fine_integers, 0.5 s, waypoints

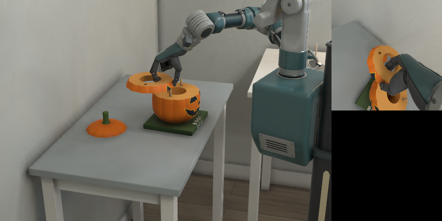R 494 -28 189, 1 1 -100, 94 35 1, 34, tips 15 23 124, 23 72 125, 7 73 125, -11 42 56, -22 42 51. Base. Camera -503 1350 841, 54 -74 -41, -81 -58 -2
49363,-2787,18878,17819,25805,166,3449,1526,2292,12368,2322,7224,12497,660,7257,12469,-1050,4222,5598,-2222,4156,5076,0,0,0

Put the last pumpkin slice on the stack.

46605,-12880,18033,19022,24913,62,1965,1646,4171,11894,2247,6228,12292,549,6307,12225,-1071,4244,5583,-2160,4168,5144,9,-21,0
